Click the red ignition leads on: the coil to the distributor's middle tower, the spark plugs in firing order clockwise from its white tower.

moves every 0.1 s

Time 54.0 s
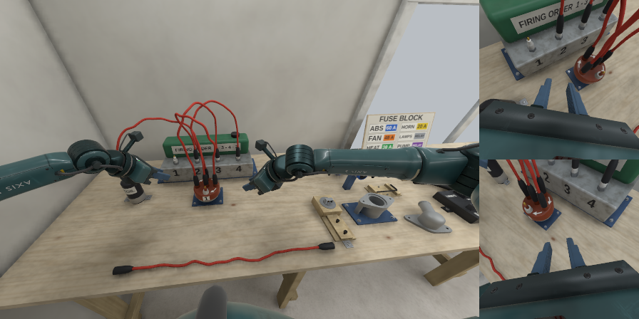C535 R510596351452577541556491583030e606543304 L434592354534575557581507442030e373544262

R543505480504495481500e518486483 L480504450496505513500
R538505480507496479500 L484506455497506517500
R534505481509496478500 L489508463499506521500
R532506481509496478500 L492509469501507524500
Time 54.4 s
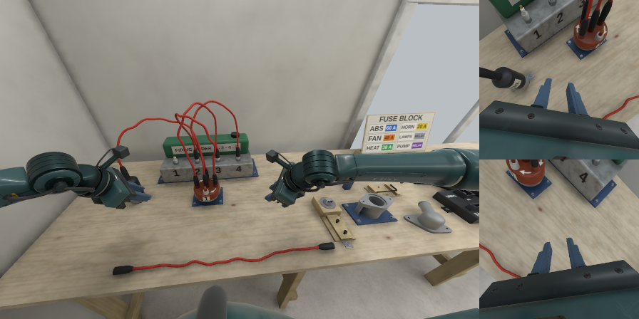C535 R526598343473584546545469584030e612539297 L427595335520583552573523435030e368542250

R530505482508495477500 L493509473502507526500
R529504482506495476500 L494508474501507526500
R528504483504494476500 L495508475499507526500
R527504483501494476500e493491506 L495508476497508526500
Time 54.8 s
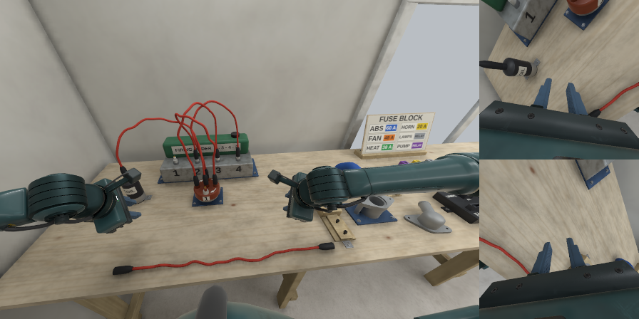C535 R539600335498585553524449583030e613538297 L425598323494585553552548429030e369542251

R527505483497494476500 L496508477493508525500
R526506483494495476500 L496508477490507524500
R525508483491496478500 L496510477486506522500
R523508482488497479500 L496511477484505520500
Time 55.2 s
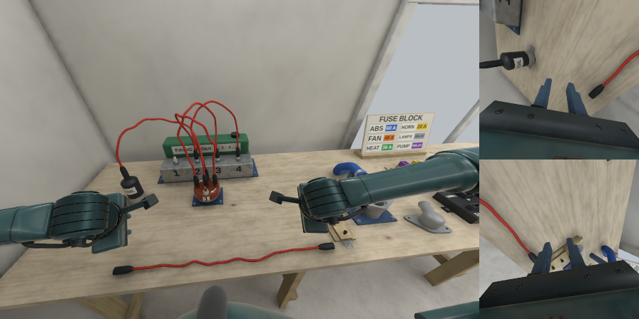C535 R550603328523585548499451587030e609535300 L423602313470585543525551418030e373542261

R522509482486498480500 L496512478481503518500e517494531
R521509482484500481500 L497513479478501516500
R521509483482501483500 L498512479477500515500
R520508483482502484500 L498511479477499513500e524491530
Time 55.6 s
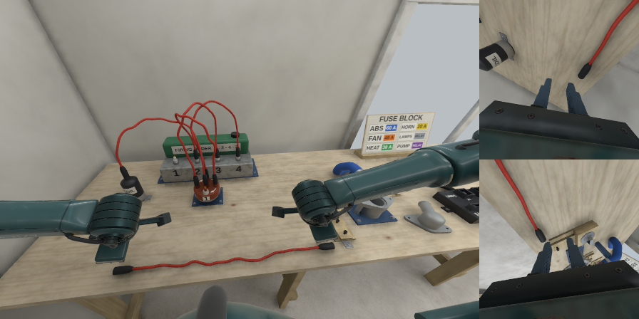C535 R559606320546584528488474596030e604534304 L422607304450585519512528405030e380541274

R518507484483503485500 L498510481478499512500e524485528
R516506487486503487500e488501509 L498507484482498510500e523488523
R512504491490502490500 L499506488487499507500e517496516
R507502494494501494500 L499504492492499505500e512497511
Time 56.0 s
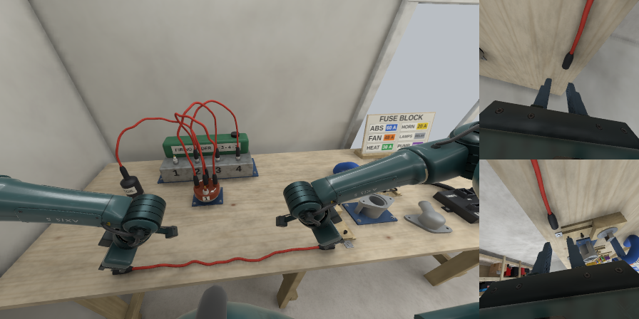C535 R566608315562578510488497599030e600535307 L421610297438578496511503401030e389536284

R503501496497500497500
R501500499499500499500 L500500499
hold
hold
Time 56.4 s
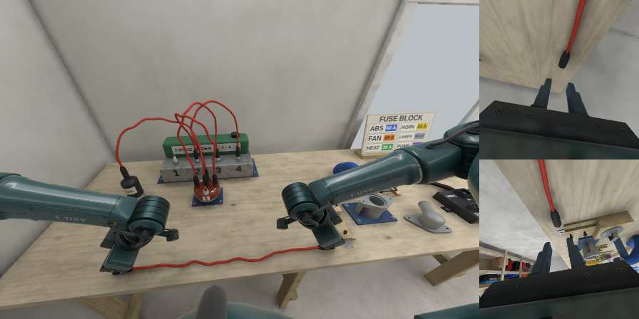C535 R567609314564576507489500599030e599535308 L421611296436577493511500401030e391536285

R500508500 L500507499
R500516500 L500515499
R500522500 L500523499499501500500
R500525500 L500526499
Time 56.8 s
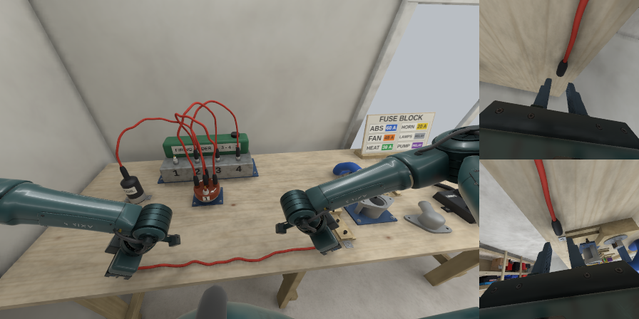C535 R567615314564576507489500599030e598538309 L421618296436576493511500401030e391539286

R500524500 L500525500
R500520500 L500520500
R500514500 L500513500
R500508500 L500508500
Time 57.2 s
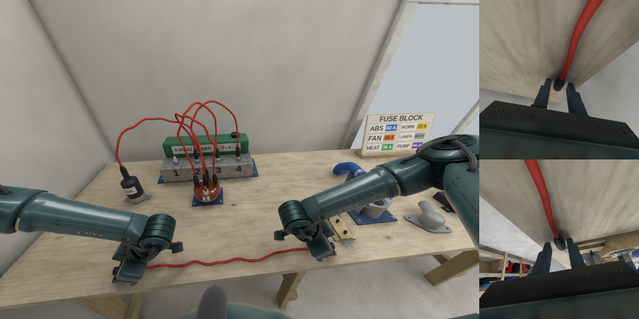C535 R567623314564576507489500599030e596543311 L421625296436576493511500401030e393544288

R500504500 L501505500
hold
hold
R500500500500501500470 L500502500501500499470
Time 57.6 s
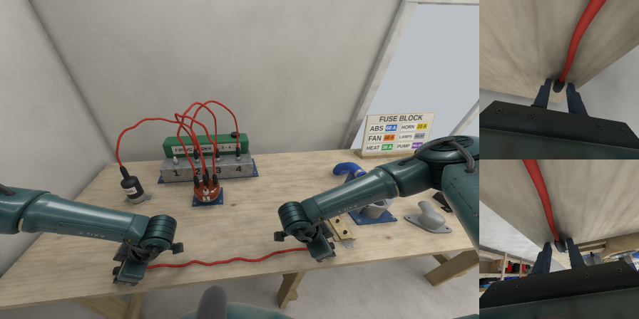C535 R567624314564576507489500599030e596544311 L421626295436576493511499401030e393545288

hold
R500500500500500500500
hold
hold
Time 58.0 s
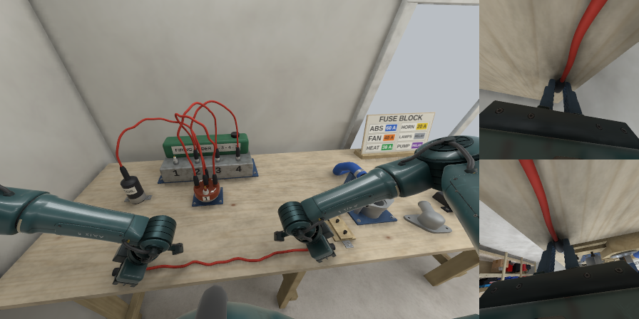C535 R567624314564576507489500599017e596544311 L421626295436576493511499401017e393545288

hold
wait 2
R499495501502500502500 L500497502502499499500
R498489502504499504500 L501491503505499497500
R497481502506499507500 L502480502508498495500
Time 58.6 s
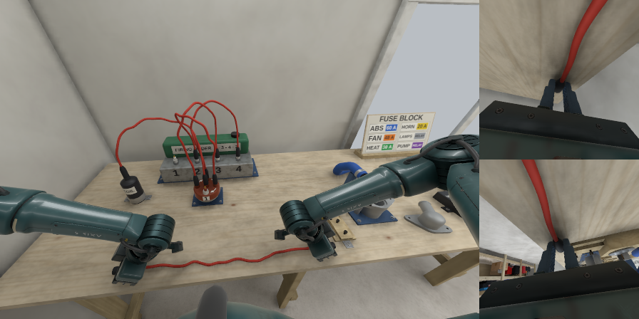C535 R566622314562578510489497599017e598542309 L421624296437578494512502401017e392543287

R496474504509499509500 L503471503511497493500
R494467509513498512500 L503464507516497491500
R492463515515498513500 L503460512520498490500
R490464520516498514500 L503461517522498490500
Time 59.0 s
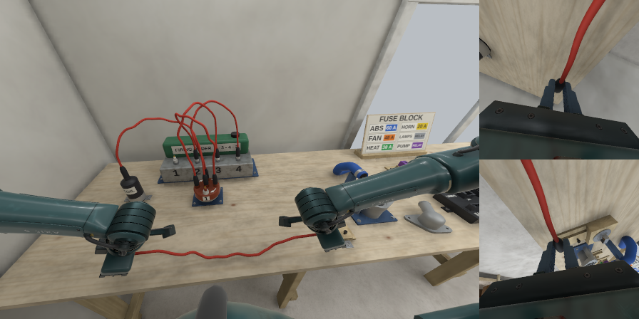C535 R564609318548584525488478597017e607535302 L422610299448585511517523404017e384535278

R486467523516499514500e517486481 L503465522523497489500e484484475
R478472524515500516500e510489488 L504472525523495487500
R469476521514501518500e504492495 L504478527521494485500
R460480517513503521500 L504482530519492483500
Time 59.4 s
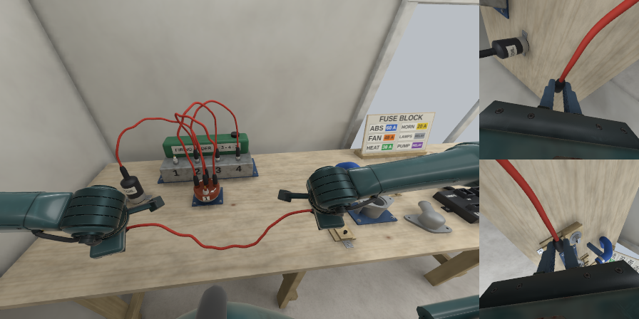C535 R555596327528585544496455589017e612531296 L424597309462585535530548418017e377531267

R453484513511504523500 L504485532517491481500
R448486511507505525500 L505487535515489479500
R445486511503506526500 L505487538512488477500
R444486513500507526500e481499516 L505486543509488477500
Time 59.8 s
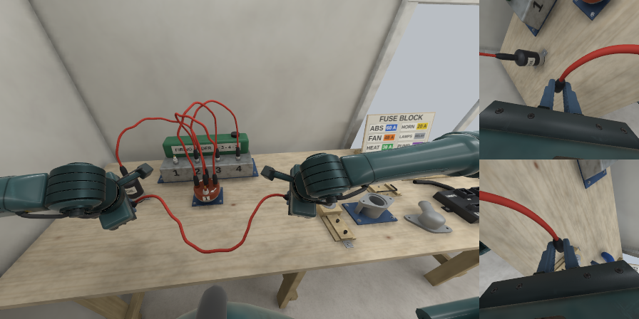C535 R534589332502585553520448583017e607530301 L426591324480585549557551436017e373533261

R443486515497506525500e480498516 L505485546507488476500
R443487519494505524500e479501516 L504487549505487477500e504500509
R443489521492505523500e478506517 L504489552504487477500e508500515
R443492523491504523500e476510517 L504492556505488479500e511502520
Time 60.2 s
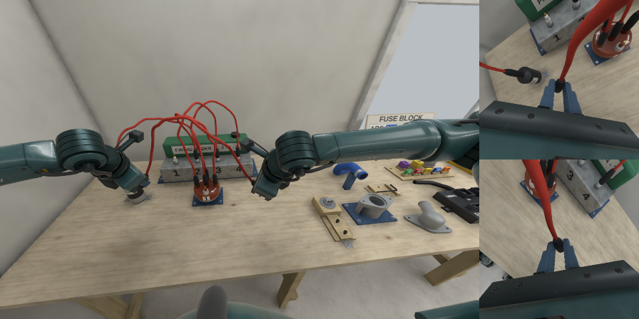C535 R510584339476585547543466584017e597531309 L428586345499584554583531453017e375533264

R443497523491504523500e476514516 L503495559506488481500e512505522
R445502523494504522500 L502498562508488483500e515507525
R447506524497505522500 L501500563510489484500
R453509524500505519500 L502500560512490487500
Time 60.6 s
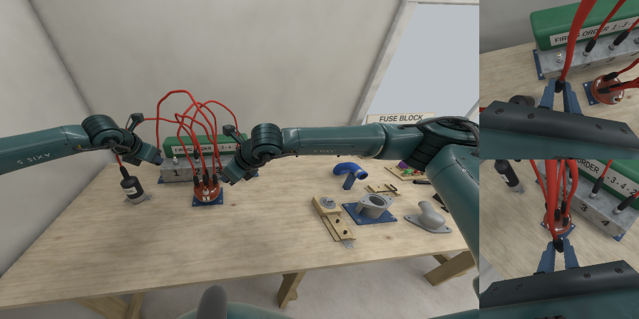C535 R486584349452578541556491583017e586538315 L428584371510577563595512471017e381536275

R459511523503505516500 L502499555512490489500
R469512519504504512500 L504498543509492492500
R478511515503502508500 L504498532506495494500
R486508511502501504500 L504497522504497496500
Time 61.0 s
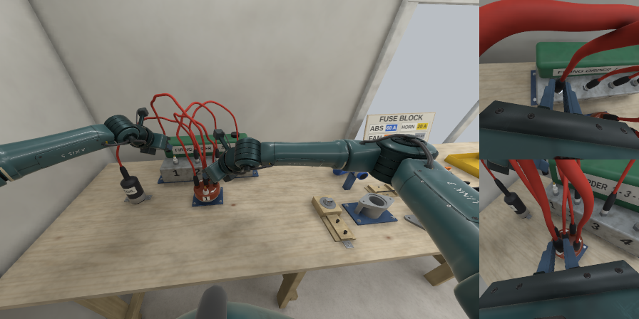C535 R472588357441566546561499579017e578548318 L429583390511567574599502483017e388541284

R491506508501501502500 L503498514503498498500
R495504505 L502500508
R497502503 L501500504
L501500502500500499500
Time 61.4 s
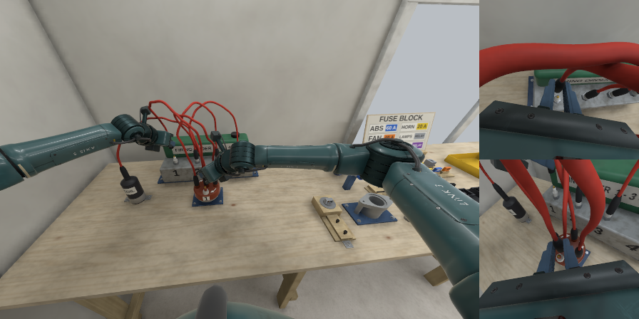C535 R469590360440565547562500578017e575550319 L429583395511564576599500485017e391542286

R500500500500500501500
L500500500500500500500
R500500500500500500500
R500501499 L500500499
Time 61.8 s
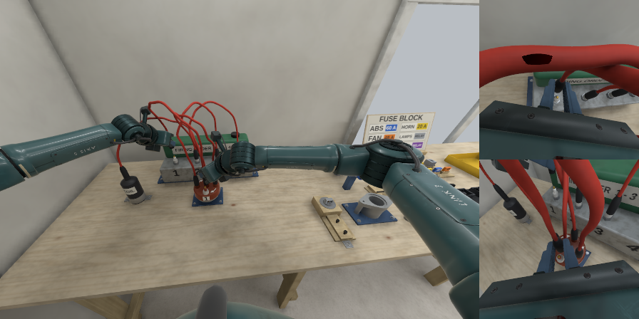C535 R469590360440564547562500578017e575550319 L429583395511564576599500485017e391542286

R500503495 L501503496
R500506491 L503506493
R500509491e502504499 L504509493
R500511493e502505499 L503511495
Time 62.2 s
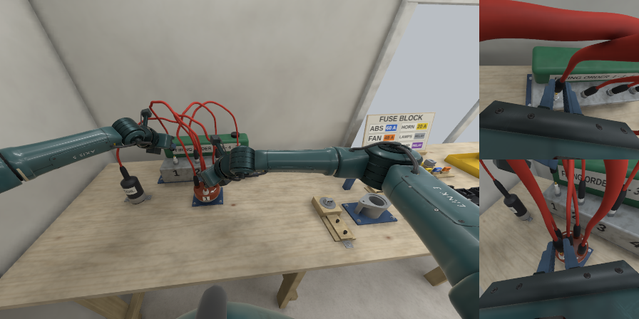C535 R469592357440564548562500578017e576552319 L430585393511564576599500485017e390543285

R500511496e499504500 L501512498
R500511498 L500512499e500502500
R500510500 L500510500
R500511500 L500509500
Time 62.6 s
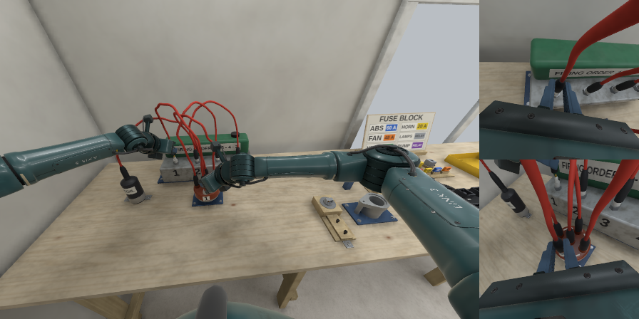C535 R469597356440564548562500578017e575553318 L431590392512564576599500485017e390544285

R500511500 L500511500
R500510500 L500510500
R501511500500500499500 L500512500499500500500
R501514499499500498500 L500515499498500501500
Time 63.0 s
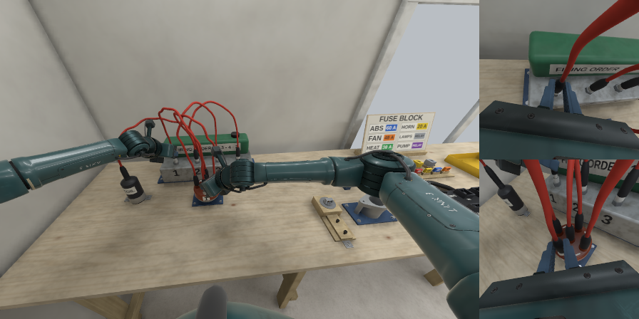C535 R469600357440564548562500578017e575556318 L431594392512564576599500485017e390546286

R502517498497500497500 L500517499497500501500
R502520498 L500520498496500501500
R503523498496500496500 L499522498494500501500
R503526498495500495500 L499527497
